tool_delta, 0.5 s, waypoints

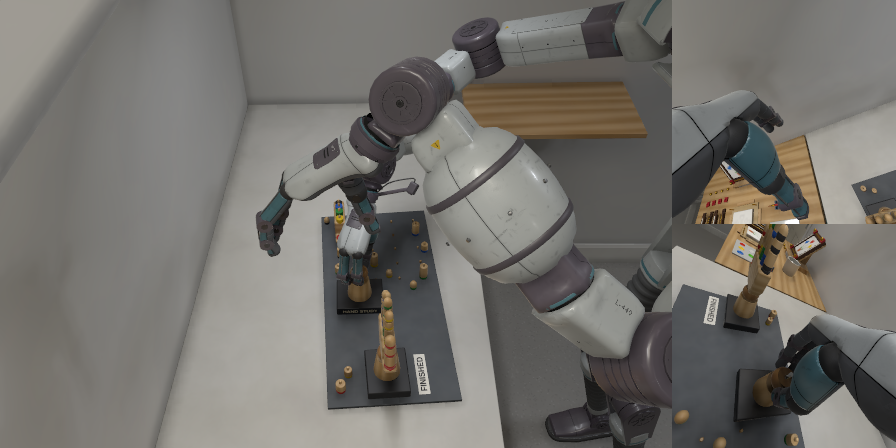R -5 1103 987, -1 100 -1, -45 -1 -89, 29, tips 22 32 153, 34 81 155, 9 82 154. L -53 645 655, 0 100 0, 99 0 13, 119, tips 22 14 152, 30 -130 154, 6 -130 154. Base. Camera 1215, -4 69 72, 100 5 0

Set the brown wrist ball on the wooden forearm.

R500500508500500500486t502524493i498486496m499490496 L500501500502501500500 B500500500
